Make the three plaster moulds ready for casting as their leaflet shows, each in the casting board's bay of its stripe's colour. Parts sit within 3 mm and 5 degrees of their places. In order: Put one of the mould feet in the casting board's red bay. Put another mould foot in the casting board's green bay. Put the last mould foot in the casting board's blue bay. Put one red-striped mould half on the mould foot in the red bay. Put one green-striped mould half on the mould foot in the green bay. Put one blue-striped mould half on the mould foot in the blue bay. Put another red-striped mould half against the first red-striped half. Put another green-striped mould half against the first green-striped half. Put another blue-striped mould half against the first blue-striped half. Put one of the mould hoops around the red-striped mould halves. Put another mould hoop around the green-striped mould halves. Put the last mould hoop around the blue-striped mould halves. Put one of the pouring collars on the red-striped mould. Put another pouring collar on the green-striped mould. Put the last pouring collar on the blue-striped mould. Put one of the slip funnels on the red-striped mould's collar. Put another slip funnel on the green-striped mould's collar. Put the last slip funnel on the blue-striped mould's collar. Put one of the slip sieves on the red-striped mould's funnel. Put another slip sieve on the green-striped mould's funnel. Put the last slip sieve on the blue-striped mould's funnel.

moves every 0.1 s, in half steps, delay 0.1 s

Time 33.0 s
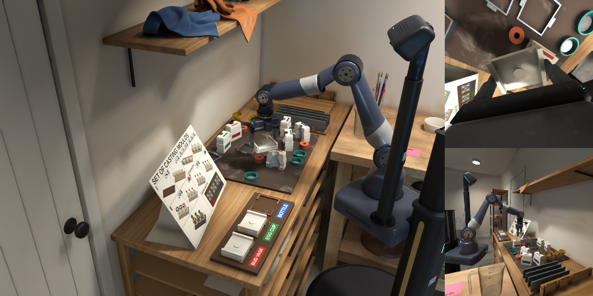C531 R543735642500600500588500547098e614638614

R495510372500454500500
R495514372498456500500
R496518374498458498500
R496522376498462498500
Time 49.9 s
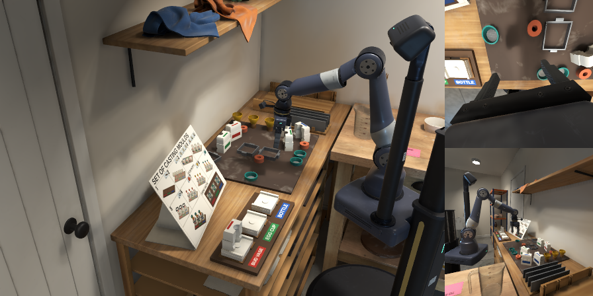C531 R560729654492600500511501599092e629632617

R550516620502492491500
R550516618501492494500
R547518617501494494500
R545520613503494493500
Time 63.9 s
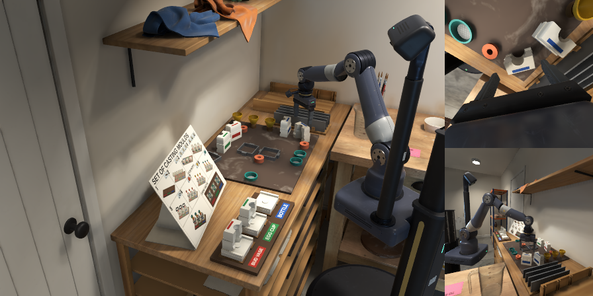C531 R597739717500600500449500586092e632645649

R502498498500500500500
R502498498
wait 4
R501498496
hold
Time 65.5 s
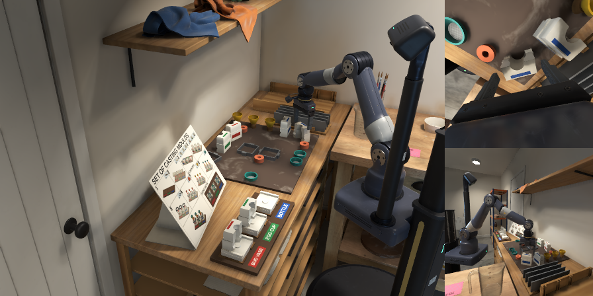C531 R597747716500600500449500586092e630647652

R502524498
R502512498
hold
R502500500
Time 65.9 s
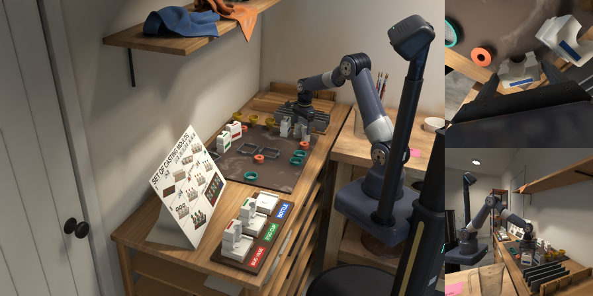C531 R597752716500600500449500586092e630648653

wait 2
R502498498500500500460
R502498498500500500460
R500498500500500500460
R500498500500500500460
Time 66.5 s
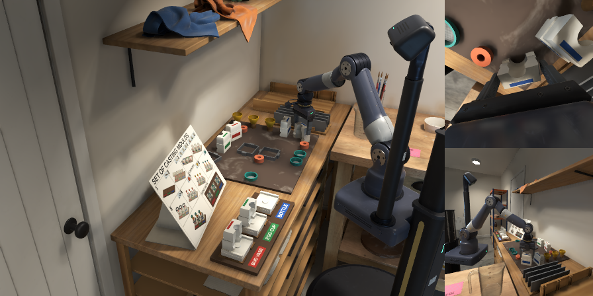C531 R597752716500600500449500586078e630648653

R502500498500500500460
R502500498500500500490
R502500498500500500490
R502500500500500500490
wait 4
R502482498
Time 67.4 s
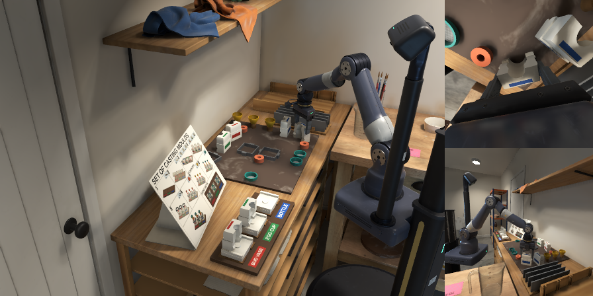C531 R597752716500600500449500586074e630648653

R501460496
R495434485500496500500
R487422468500490500500
R470430437500478500500
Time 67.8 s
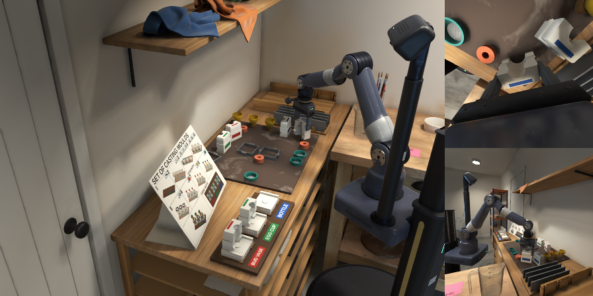C531 R596743714500600500448500585074e631643647

R458452407500466500500
R450472392500458498500
R450486390498454498500
R449496388498448498500
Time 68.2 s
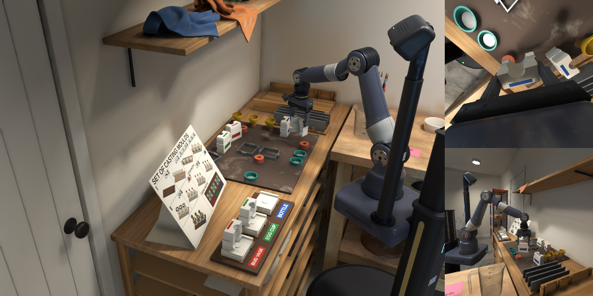C531 R586734694501600500427501568074e631636633

R449498388498446500500
R449498388498442500500
R450498390498440498500
R449500388500438498500
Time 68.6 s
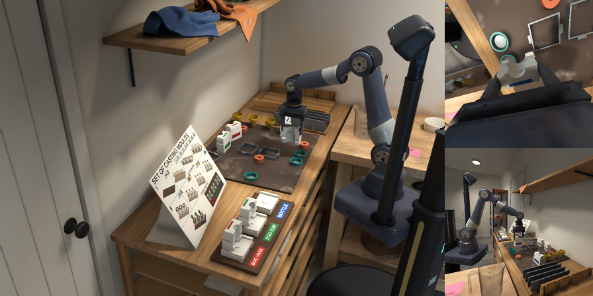C531 R575734670502600499406502533074e629633623

R449500388500438498500
R449498388500438498500
R448498390498438498500
R448498390498438498500
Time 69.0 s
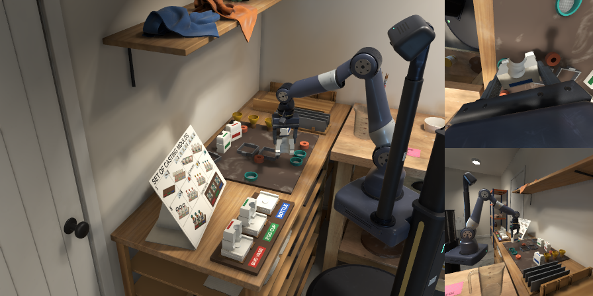C531 R563734646504600501401504486074e626632614

R450500390500440498500
R450500390500442500500
R447500389500444500500
R448500392500448500500
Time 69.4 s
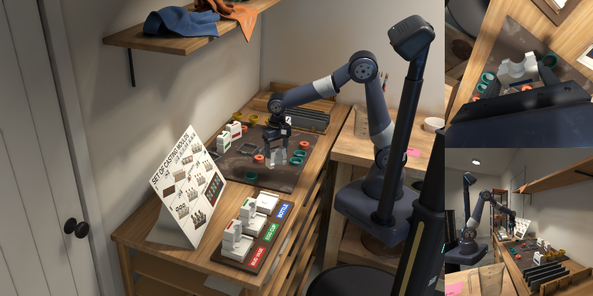C531 R552734623504600503417505445074e620634606

R450504390500450500500
R451506394500454500500
R454508399500458500500
R458510411500466500500
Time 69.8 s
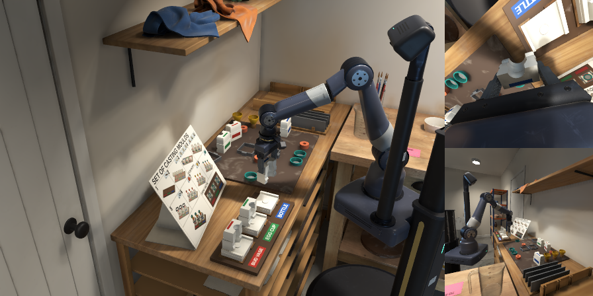C531 R541735600504600505442506419074e612638597

R466510429500476500500
R477514452498486500500
R488514472498492500500
R495508487
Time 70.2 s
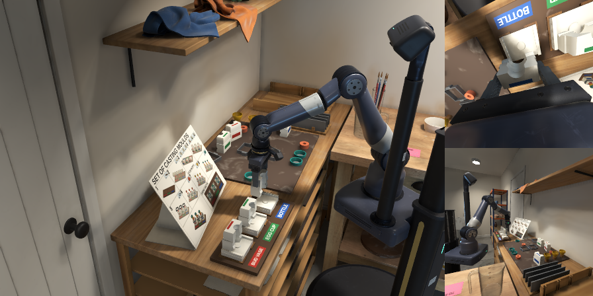C531 R534739585503600505457506410074e606642592

hold
hold
R502498502
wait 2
R503498503
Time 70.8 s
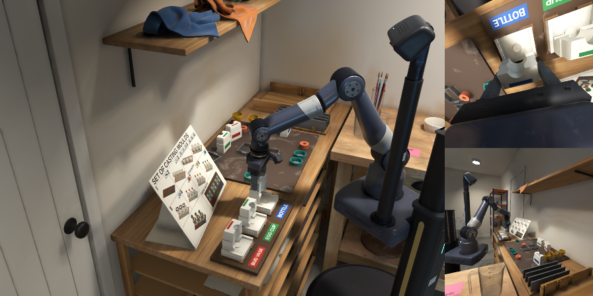C531 R533739585503600505457506410074e606642592

hold
hold
hold
R504508499
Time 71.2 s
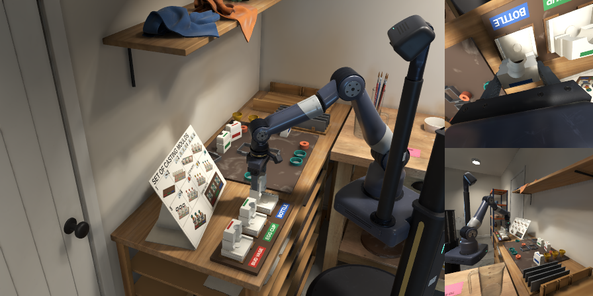C531 R534740585503600505457506410074e606642592

R506518499
R503520497
R501516496
R502512498496500501500
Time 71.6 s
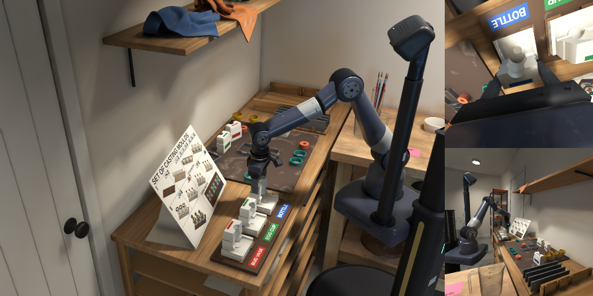C531 R534744584503600505457506410074e605643591

R502508502493500504500
R503506505491500504500
R503506505493500504500
R503504503
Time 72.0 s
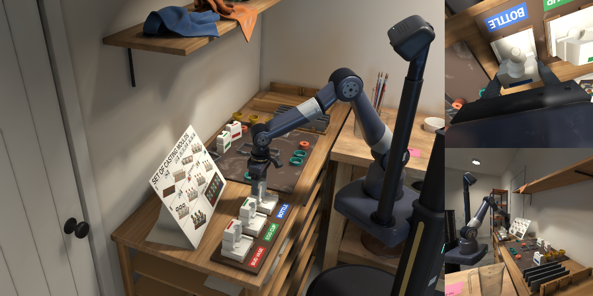C531 R534746585501600500457500410074e605643593

hold
R502498502500500500500
hold
R504498501
R510498498
R515498495
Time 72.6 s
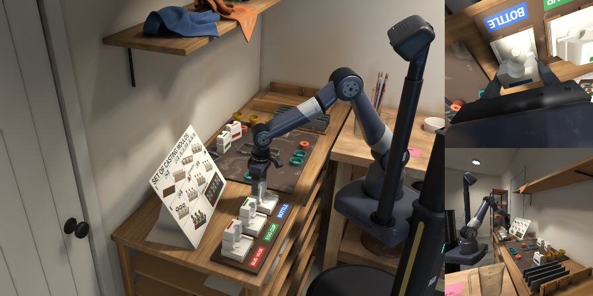C531 R535746585500600499457499410074e606643593

R515498493
R511498496
hold
hold
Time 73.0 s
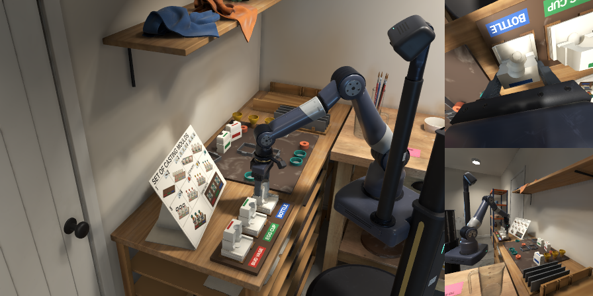C531 R537746584501600499457500410074e607642593

R502498500
hold
R502500500500500500518
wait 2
R502498502
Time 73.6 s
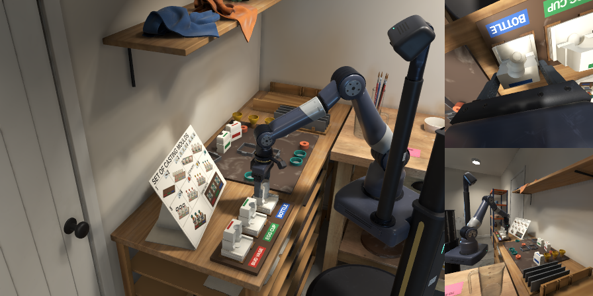C531 R537746584501600499457500410092e607642593

hold
hold
hold
R502480500
R502458502
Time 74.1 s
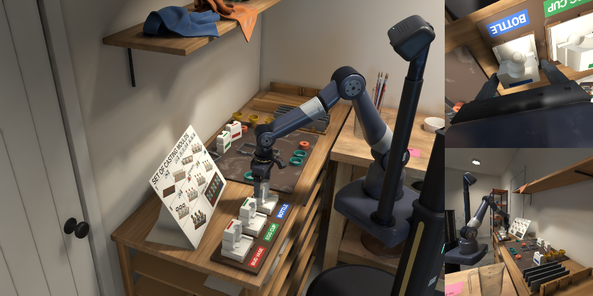C531 R537745584501600499457500410092e607641593

R502430508500502500500
R498412521500508498500
R492410551497524497500
R488424578497542497500
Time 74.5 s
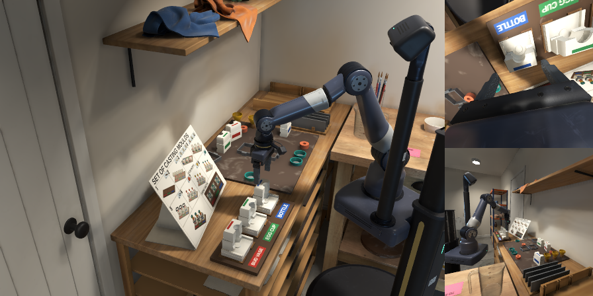C531 R536728589502600498449499414092e613638596

R487448593495554495500
R486470597494560493500
R485486593494562493500
R486494589493564495500
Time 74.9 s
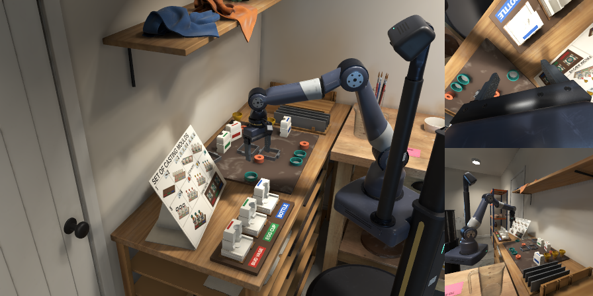C531 R533720609504600493418500443092e611639604

R487498585493564497500
R487504581493562497500
R486506577491562498500
R487506574492562500500
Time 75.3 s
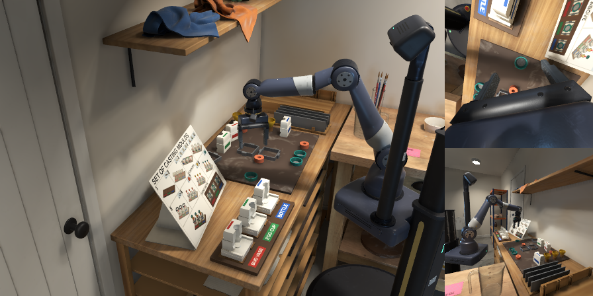C531 R529721629501599484400500494092e607642613

R487506572492562502500
R488508568492562502500
R488508568490564502500
R487508564491562504500
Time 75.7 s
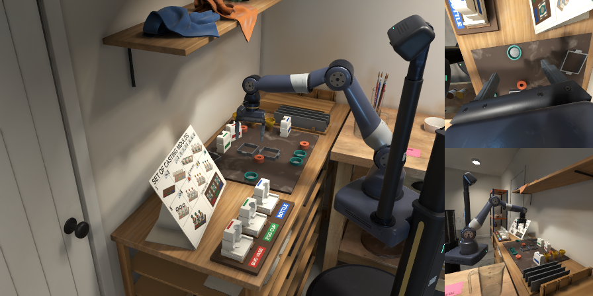C531 R526723642493598480406500535092e606645621

R486508566493562506500
R487508564493562506500
R488508566493564508500
R486506566495564507500
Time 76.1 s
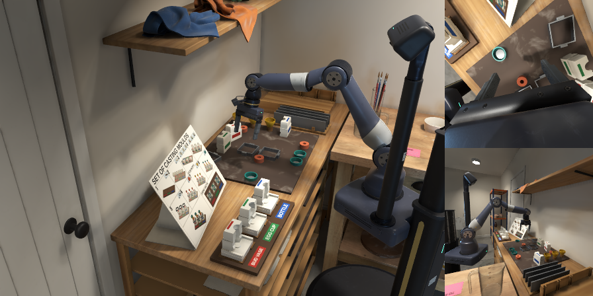C531 R523725656479596481433500574092e606647628

R486508570495564507500
R487508574498562509500
R486508579498562509500
R487508581498562511500
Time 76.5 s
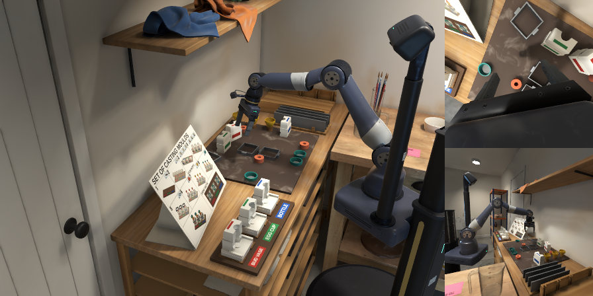C531 R519727672468594491475500597092e606649633

R485510583500562510500
R486510587500564510500
R487512591502564510500
R488514595502562510500
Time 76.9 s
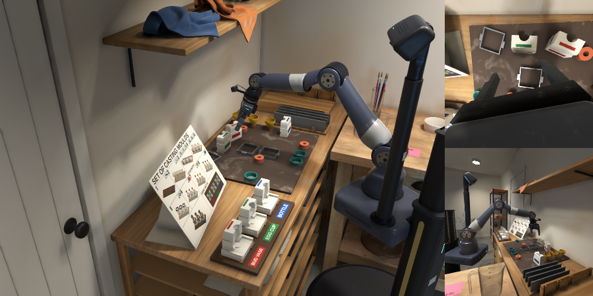C531 R516730691461592509522500597092e604654638

R486516597504560509500
R488518597504558507500
R490520588504550507500
R492520577505540505500
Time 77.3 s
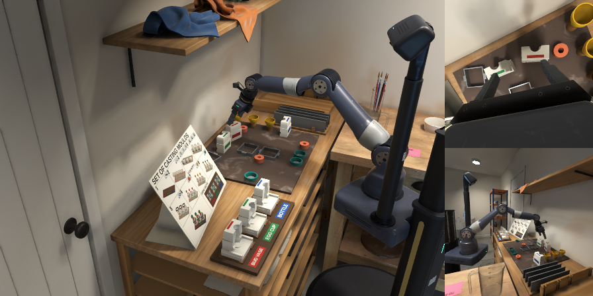C531 R513734712464589526561501580092e599665645

R495520554505528503500
R497520533502516502500
R501510514502506502500
R503500503
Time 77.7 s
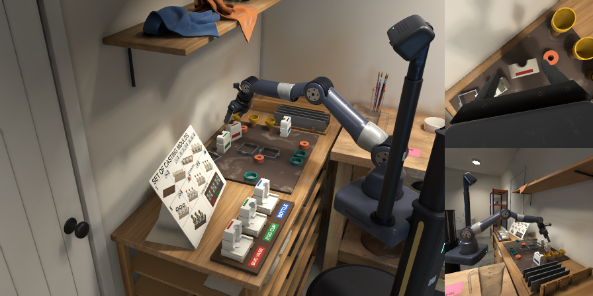C531 R511738721467588533571500570092e596672649

hold
R502500500500500500500
hold
R502500500
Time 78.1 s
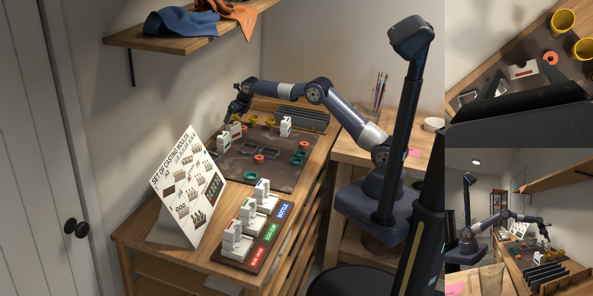C531 R511738721467588533571500570092e596672649

R504510507
R507524515
R506524511
R503514503
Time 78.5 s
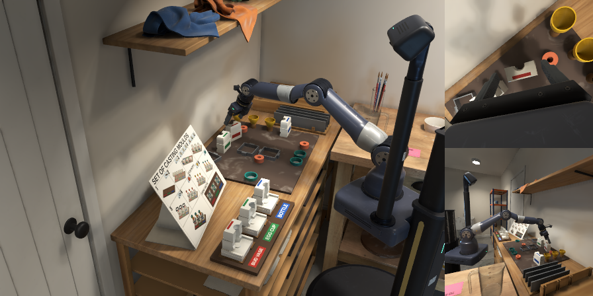C531 R512743723467588533571500570092e595674650

R502518500
R502526500
R504532499
R504528499
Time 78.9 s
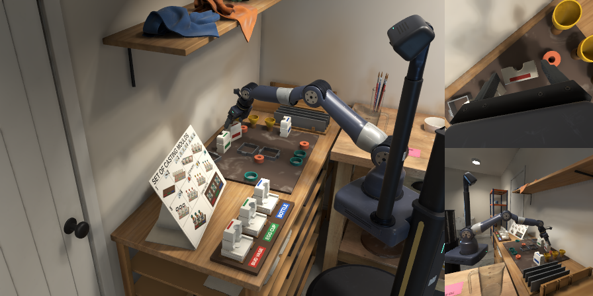C531 R512748723467588533571500570092e594676651

R502520500
R502510500
hold
hold
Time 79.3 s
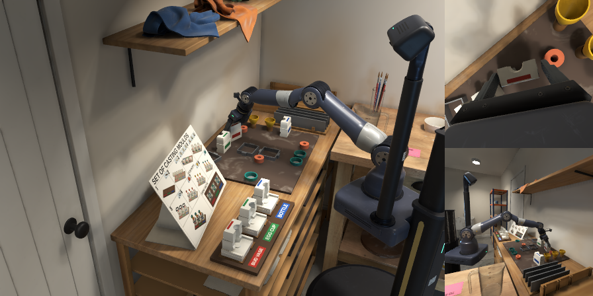C531 R512751723467588534571500570092e594677651

R502498500
hold
R504498499500500500460
R504498499500500500460
R502498500500500500460
R502498500500500500460
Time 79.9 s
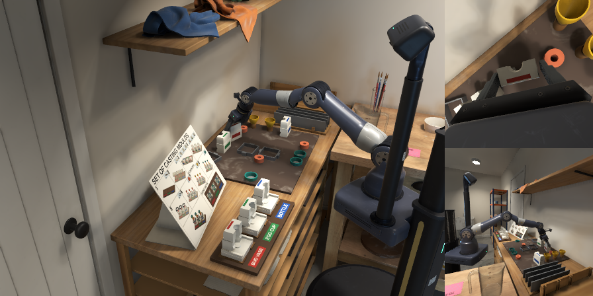C531 R512751723467588533571500570077e594677651

R502498500500500500460
R502498500500500500490
R502498500500500500490
R502498500500500500490
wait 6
R503498497
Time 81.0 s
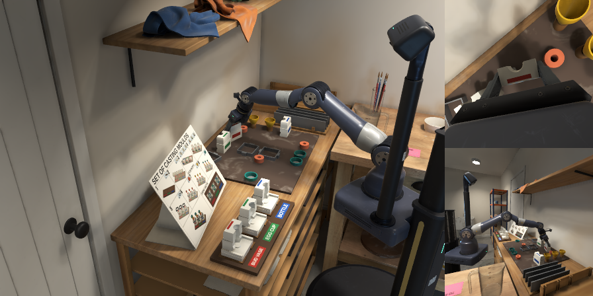C531 R512751723467588533571500570074e594678651

hold
hold
hold
R502478500
R503454497
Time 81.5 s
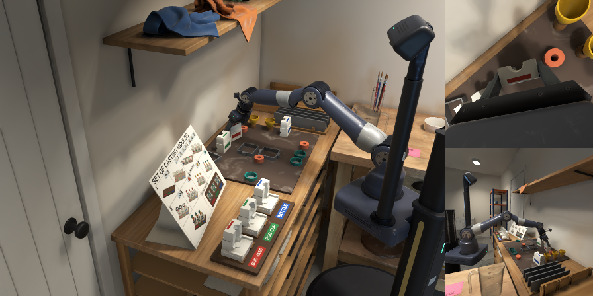C531 R512751723467588533571500570074e594677651

R502420491
R503400477
R505396448500498502500
R507408417500496500500
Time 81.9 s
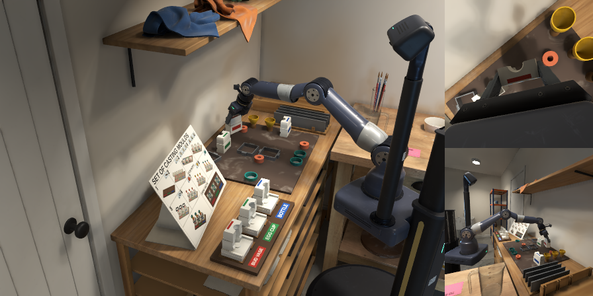C531 R512734719467588533571500570074e597667646

R506428392500496500500
R505448380500496500500
R506466376500494500500
R508474374500494498500
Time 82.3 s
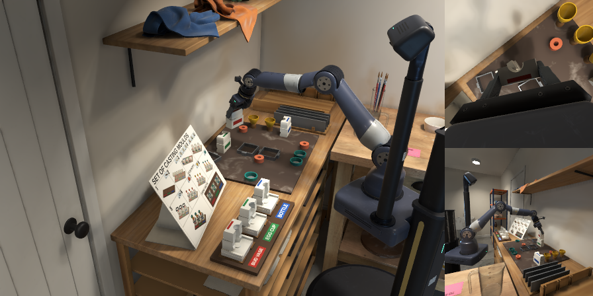C531 R513721696466588533569500573074e604650631

R507482372500494498500
R507488370500494500500
R507492370502492500500
R507494370502492500500
